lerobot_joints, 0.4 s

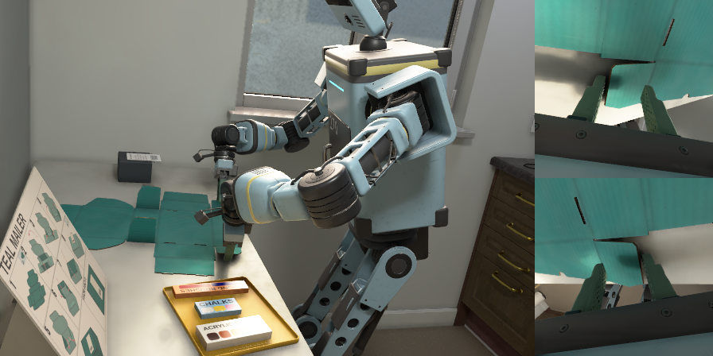R joints 31 41 -35 108 65 -82 36, 381 -194 29, -1 44 -90, 4 -90 -44, 46. L joints 73 51 -93 112 74 -50 62, 369 145 28, 1 -44 -90, 2 -90 44, 46. Torso joints 495. Base. Camera 479 1392 636, -14 -94 -31, -99 10 13
{"right_j1.pos": 31.5, "right_j2.pos": 41.4, "right_j3.pos": -34.7, "right_j4.pos": 108.4, "right_j5.pos": 65.4, "right_j6.pos": -81.9, "right_j7.pos": 35.8, "right_grip.pos": 42, "left_j1.pos": 73.0, "left_j2.pos": 50.7, "left_j3.pos": -93.4, "left_j4.pos": 112.0, "left_j5.pos": 73.9, "left_j6.pos": -49.8, "left_j7.pos": 61.6, "left_grip.pos": 42, "t1.pos": 494.5, "forward.pos": 0.0, "left.pos": 0.0, "turn_left.pos": 0.0}

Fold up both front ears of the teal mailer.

{"right_j1.pos": 31.5, "right_j2.pos": 41.4, "right_j3.pos": -31.3, "right_j4.pos": 111.1, "right_j5.pos": 72.1, "right_j6.pos": -81.4, "right_j7.pos": 36.3, "right_grip.pos": 38, "left_j1.pos": 73.3, "left_j2.pos": 52.5, "left_j3.pos": -90.0, "left_j4.pos": 114.9, "left_j5.pos": 79.8, "left_j6.pos": -47.0, "left_j7.pos": 59.1, "left_grip.pos": 38, "t1.pos": 494.8, "forward.pos": -0.1, "left.pos": -0.1, "turn_left.pos": 0.0}
